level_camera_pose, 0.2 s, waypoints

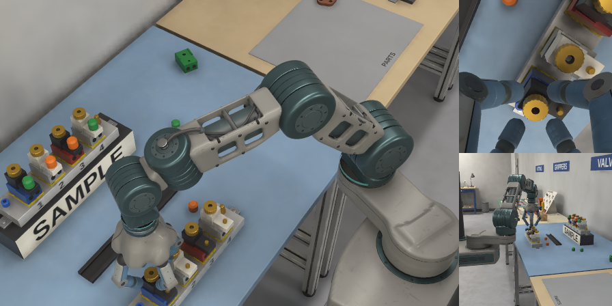R -149 1040 582, 0 100 0, 66 -1 -75, 40, tips 0 -30 158, 30 0 158, 0 30 157, -30 0 157. Base. Camera 1149, 0 77 64, 100 0 0
R463760396500600500566499425040t500500500i500500500m500500500r500500500 B500500500

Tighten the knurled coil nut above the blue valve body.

R463760396500600500595500468028t500509500i491500500m500492501r508500501
